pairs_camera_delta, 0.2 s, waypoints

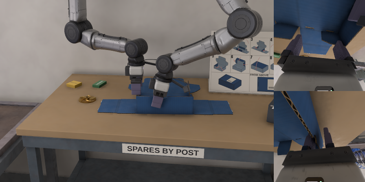R 80 47 1458, -23 90 37, -7 36 -93, 27. L 1 -15 1529, 2 94 35, -6 35 -94, 94. Base. Camera 622, -1 -93 -36

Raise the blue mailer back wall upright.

R: position x=+0 y=+0 z=+0 rotation rx=+0.0 ry=+0.0 rz=-0.1 grip=-27 | L: position x=-1 y=+3 z=+2 rotation rx=+1.0 ry=+0.0 rz=+0.2
